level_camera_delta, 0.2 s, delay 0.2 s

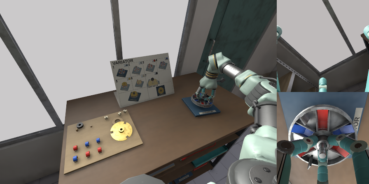R 402 471 589, 2 100 2, -32 2 -95, 19, tips 0 -18 147, 16 9 147, -14 8 146. L -525 133 43, -31 7 95, 95 5 31, 142, tips 0 82 147, 71 -41 147, -71 -41 147. Base. Head -30 36. Camera 546, 0 59 81, 100 0 0

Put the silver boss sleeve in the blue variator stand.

R499481500500500500508t500497500i503502500m497502500 L500500500500500500500 B500500500 E500500
